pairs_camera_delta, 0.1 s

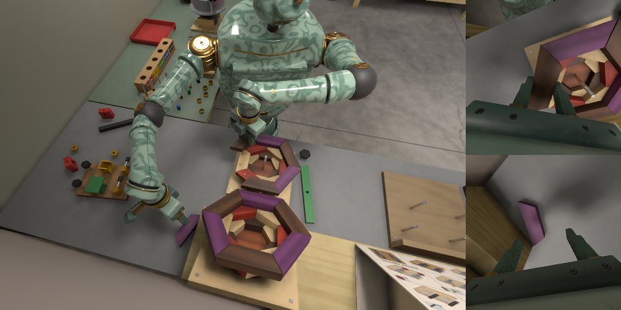R -181 184 695, 14 56 81, -80 -43 43, 80. L 47 -57 781, 1 50 87, 70 61 -36, 36. Base. Camera 790, -1 -50 -87

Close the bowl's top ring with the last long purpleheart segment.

R: position x=+0 y=+19 z=+21 rotation rx=-0.4 ry=-0.7 rz=-1.0 | L: position x=-4 y=+5 z=+1 rotation rx=+0.0 ry=-0.9 rz=-0.6 grip=-10 | base forward=+0 left=+0 turn_left=+0.0
